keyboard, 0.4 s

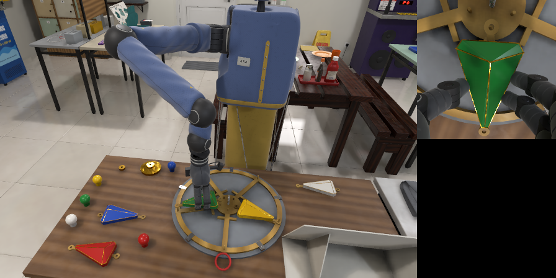R -23 761 704, 1 100 0, 18 0 -98, 48, tips 0 -34 178, 15 41 179, -15 31 180. Base. Camera 830, 1 57 82, 100 -1 0

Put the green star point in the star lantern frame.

> d1 f2 x15
